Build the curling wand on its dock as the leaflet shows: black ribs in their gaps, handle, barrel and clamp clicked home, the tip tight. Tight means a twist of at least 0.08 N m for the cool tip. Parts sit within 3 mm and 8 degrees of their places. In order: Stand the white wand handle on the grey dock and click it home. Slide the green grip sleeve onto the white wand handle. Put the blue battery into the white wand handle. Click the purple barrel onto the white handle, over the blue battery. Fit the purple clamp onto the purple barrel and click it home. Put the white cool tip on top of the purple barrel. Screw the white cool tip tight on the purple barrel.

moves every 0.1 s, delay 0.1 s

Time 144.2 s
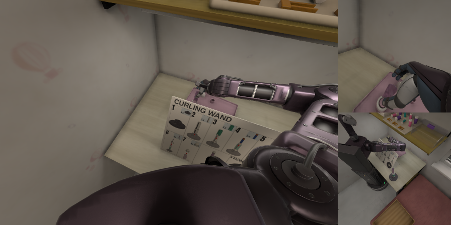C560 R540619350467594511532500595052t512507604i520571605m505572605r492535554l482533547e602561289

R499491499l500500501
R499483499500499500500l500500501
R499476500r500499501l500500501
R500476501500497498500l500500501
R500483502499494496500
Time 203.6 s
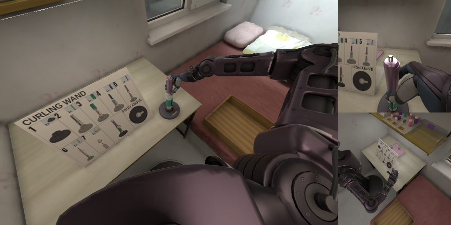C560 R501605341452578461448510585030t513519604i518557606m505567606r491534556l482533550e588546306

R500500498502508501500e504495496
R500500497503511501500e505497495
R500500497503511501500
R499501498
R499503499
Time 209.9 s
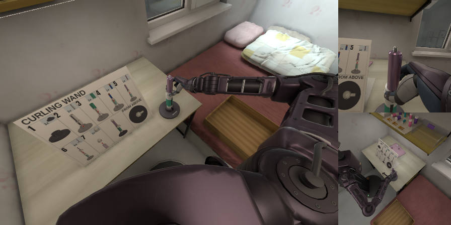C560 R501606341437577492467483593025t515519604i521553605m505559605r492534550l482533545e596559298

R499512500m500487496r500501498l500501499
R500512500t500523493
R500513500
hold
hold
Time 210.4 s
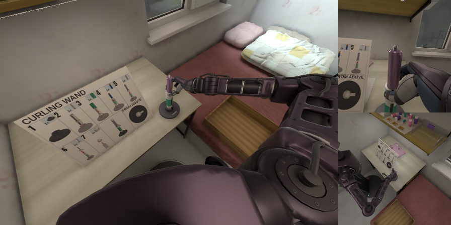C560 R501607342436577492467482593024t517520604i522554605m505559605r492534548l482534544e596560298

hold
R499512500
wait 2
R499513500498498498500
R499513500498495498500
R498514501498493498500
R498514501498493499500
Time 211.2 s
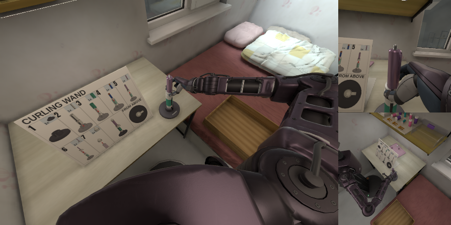C560 R501607342437577490464482591024t518520604i522555605m505560605r492535548l482534544e596559299

R499515500498495499500
R499515500
hold
hold
hold
hold
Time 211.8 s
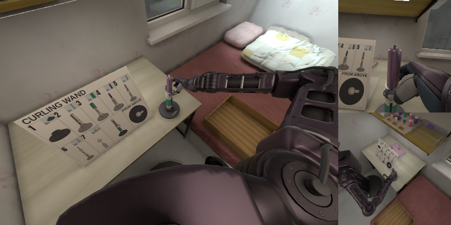C560 R501607342436576486458481589024t519520604i522555605m505559605r492535548l482534544e595556300

hold
Rt499491500i500499500m500506500l501500500
Rt498485500
Rt498485500m501505499
Ri498498500m501506499
Rt500501500m500502500
R497512500t501506500i498498500
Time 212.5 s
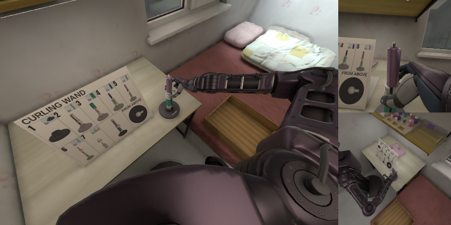C560 R501608342436576486458481589042t517507604i525557605m505565604r492535548l482534544e595556300

Rt501507500
Rt501505500m500499500
hold
hold
Rt500501500i499499500
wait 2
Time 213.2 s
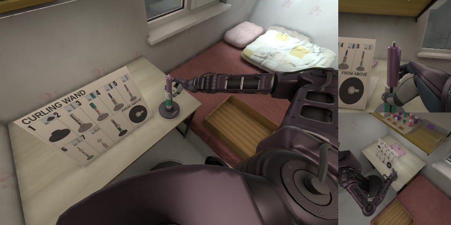C560 R501608342436576486458481589036t518514604i526558604m505566604r492535548l482534544e595556300

R497510499
R497510498i497498501
R496511497i498499501
hold
R496511498
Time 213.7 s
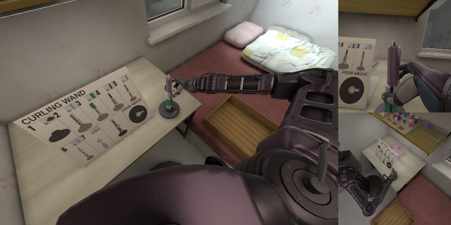C560 R501608341436576486458481589036t518514604i527559603m505566604r492535548l482534544e595557300

R496510499
hold
R500500498500500499500
hold
hold
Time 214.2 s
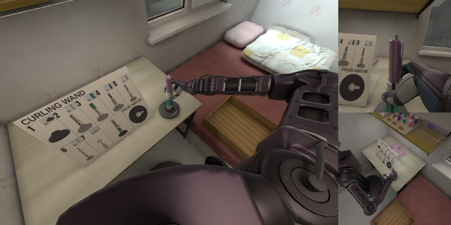C560 R501611340438577485458484589036t518514604i526559605m505566604r492535548l482534544e594558299

Rt494497501i495506501m500502501r500499505l500499505
Ri492511501
Ri492511500
Rt498499500i496506500r500500503l500500503
Ri501500500r500500503
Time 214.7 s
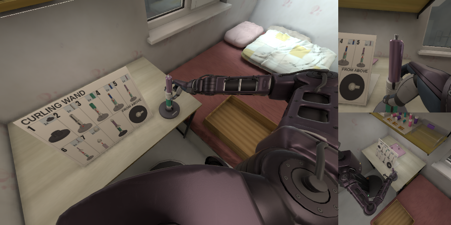C560 R501611340438577485458484589045t513511605i518569605m505568605r492534553l482533548e594558299

R498499500499499499500i502498500r500500504
R499496501498499499500r500500504
R499491502496501498500
R500488502494505497500i500499500
R500487501493508496500r500500499e498484503
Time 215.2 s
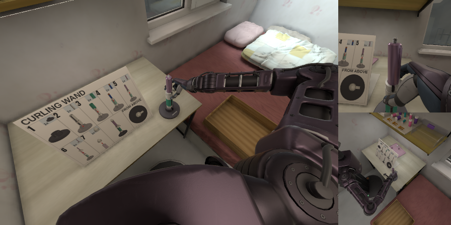C560 R501609341440578482458488590044t513511605i520568605m505568605r492534558l482533550e594554301

R500488500492511496500
R499490500492512496500r500500498
R499493499492513497500
R499496499494512498500
R499499499496511499500
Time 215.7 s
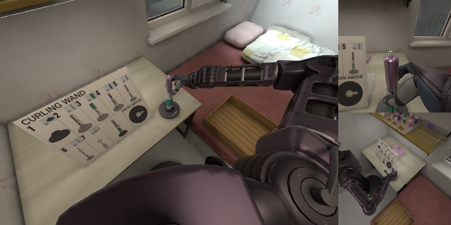C560 R501604341441579483478504597044t513511605i520567605m505568605r492534556l482533550e593550302

R499500499498507500500
hold
hold
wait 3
R499501499
hold
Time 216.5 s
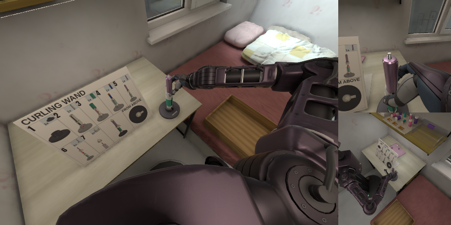C560 R501604341440578486484505599044t513511605i520567605m505568605r492534556l482533550e593551302

hold
hold
R498500499499496499500t500505500i500495500m500495500
R497499500498493499500
Ri500495500m500495500
Rt500505500i500495500m500495500
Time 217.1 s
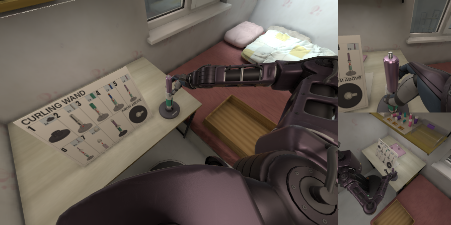C560 R501604341441579481478507597036t513515605i520563605m505564605r492534556l482533550e592549303

Rt500505500i500495500m500495500
Rt500505500i500495500m500495500
Rt500501500i500495500m500500499
Ri500495500m500500499
Ri500495500
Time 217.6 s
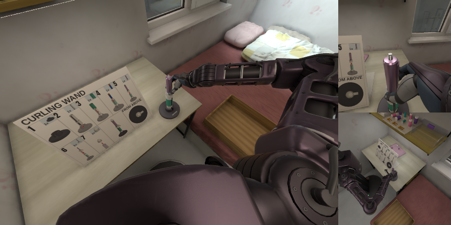C560 R501604341441579481478507597028t513518605i520557605m505561606r492534556l482533550e592549303

Ri500495500
Ri500495500
Rt500507498i500498499m500498499r500500499
Rt500512497i499496498m500496499r500500498l500500498
Rt500513497i499496498m500495499r500500497
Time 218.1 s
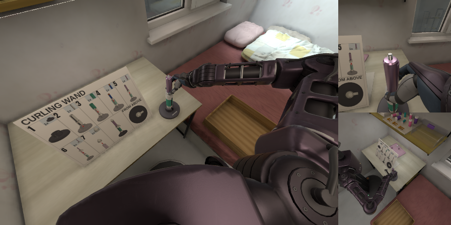C560 R501604341441579481478507597024t513521604i520553605m505561605r492534555l482533550e592549303

Ri499495498m500494499l501500498
Rt500511498i499494498r500500497l501500498
R499501499i499493498m500494498
R499502499r500500498l500500498
R499504499t500512497m500494498r500500498l500500498
R499505499t500514496i499492498m500493498r500500498
R498507499t500515496m500492498r500500498l500500498
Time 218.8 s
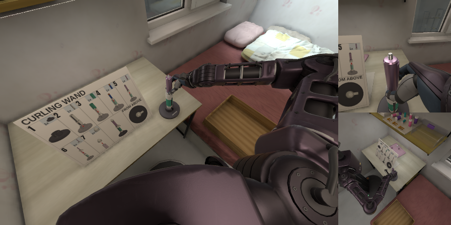C560 R501605341441578481478507597022t514522604i520553605m506560605r492533551l482533546e592550303

R498510500t500516495i498491497r500501498
R498512500t499516495l500501499
R497513500t499517495i498492497l500501499
R497515499
R497516499r499501499l500501499
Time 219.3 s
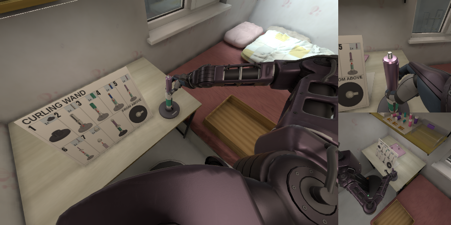C560 R500605342441578481477506597021t516522604i520552605m506560605r492534548l482534544e591551304

R497516499
R497516500
hold
hold
R497516499
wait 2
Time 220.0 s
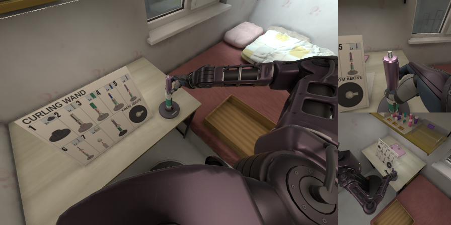C560 R500605342440578482477505597020t517523604i520552604m506559604r491535548l482535543e591551304

R497516499496498498500
R497516499494496497500
R496516500492495497500
R497515499492496497500
Rt497517495r500501499e491493507
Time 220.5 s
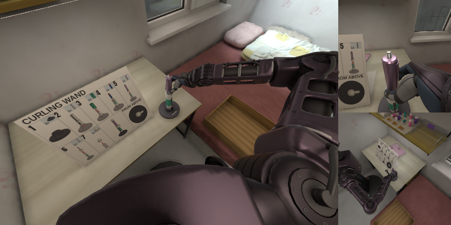C560 R500606342441577476473510596021t517522604i520551604m506559604r491535547l482535543e590548305

hold
hold
hold
hold
R498512497498500498500
R499508497500501498500
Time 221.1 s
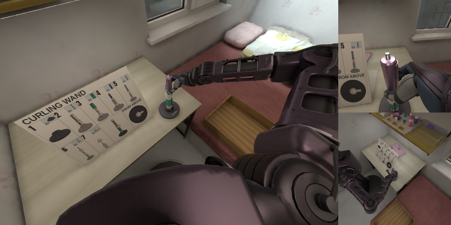C560 R500606342442577473472512595021t517521604i520551604m506558604r491536547l482535543e589546306

R499505497501501498500
R499501497501502499500
R500499498501502499500
R500498498
hold
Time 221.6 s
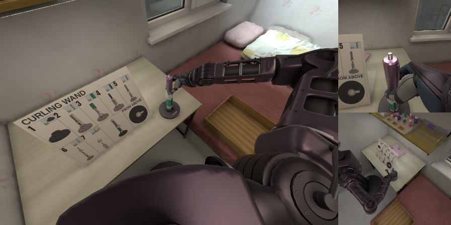C560 R501605341442578477475510596021t516522604i520552605m506559605r491536547l482535543e591547304

R500498499500500500500
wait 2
Rt500508498i500496499m500496499
Rt501500500i500499500m500499500
Rt500498500i500502500m500502500
Rt500496500i500504500m500504500
Rt499491500i500513500m500509500r500500501l500500501
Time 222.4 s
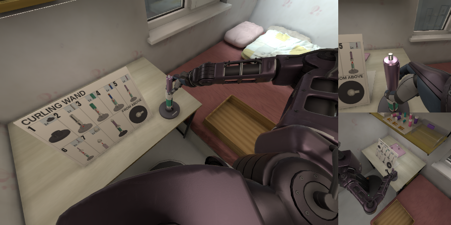C560 R501605341442578477475510596025t516520604i520554605m506562605r491536547l482535543e591547303

Rt498491500i500513500r500497503l501498502
Rt498494500i500510500m500502500r500498505l500498504
Rt498498500r500499503l500499503
Rr500500502l500500502
Rr500501503l500501503
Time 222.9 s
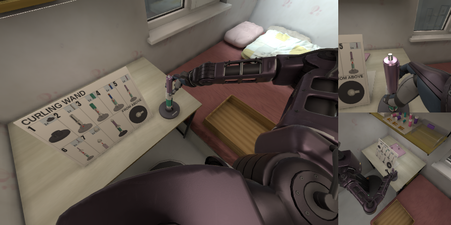C560 R501605341442578477475510596042t513512604i520567605m506567605r492534551l482533546e591547304

R499500499502500500500
R499501498503501499500r500501503
R499502498504501499500r500500502
R499503498504501499500
R499503499504500499500
R500503499504500499500
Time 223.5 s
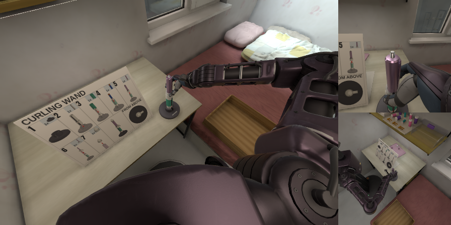C560 R501606341443580482476505597042t513512604i520567605m506567605r492534555l482534549e591550303

R500502499504500500500
hold
hold
hold
Rt499505500i500495500m500495500l501499501
hold
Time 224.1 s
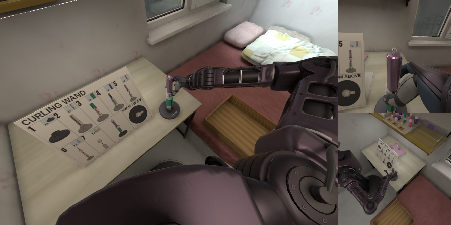C560 R501606341443581485476501597042t513512604i520567605m506566605r492534555l482534549e592551302

Ri500495500m500495500
Rt500504500i500495500m500495500
Rt500499500i500496500m500495500
Ri500496500m500499500
Rt500503500i500499500m500498499
Rt501511498i499497499m499495498r500500499l500500499
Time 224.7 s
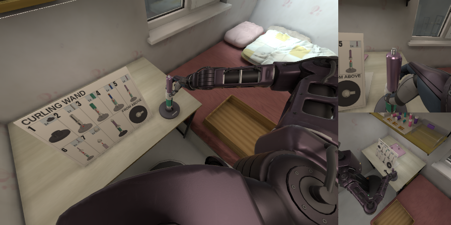C560 R501606341443581485476501597032t512515605i520559605m506561606r492534555l482533550e592551302

Rt501517496i499494498m499492497r500500497l500500498
Rt501513498i499494499m499493498
Rt501513498i499494499m500492498l501500498
Rt502514497i499493498m500491497r500500498l501500498
Rt502516496i499492498m500490497r500500498
Rt502518496r500500498l500500498
R499499499r500500498l500500498
R499498499r500500498
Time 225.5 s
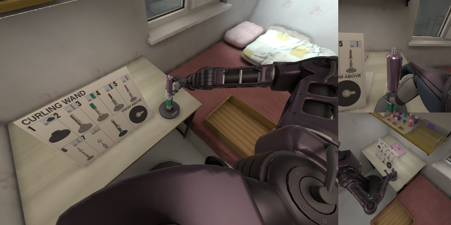C560 R501606341443581485476501597029t512518604i520558605m505560605r492534550l482533546e592551302

Rr500500498l500500498
R499498499
R499497499
Rm500489497r500501499l500501499
hold
hold
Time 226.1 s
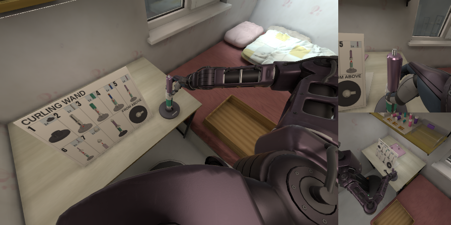C560 R501606341443581485476501597028t511518604i520556604m505560606r492534548l482534543e592551302

R500500499i499497500m500489496r499501499l500501500
R500502499
R500503499
R500505499
R500506499
R500507499
